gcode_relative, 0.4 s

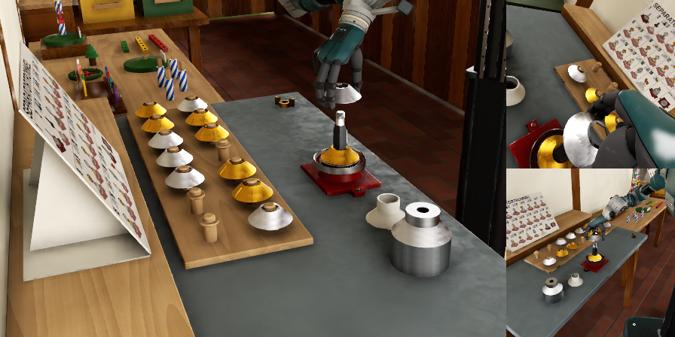R 431 -96 179, 3 5 -100, 100 -3 2, 73, tips 15 3 124, 24 90 125, 6 91 125, -10 41 64, -21 39 57. Base. Camera 1467 656 615, -65 -63 -42, -68 73 -4

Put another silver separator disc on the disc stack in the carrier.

G91 G1 X0.0 Y0.0 Z-22.2 A-0.6 B0.0 C0.0 S69.8
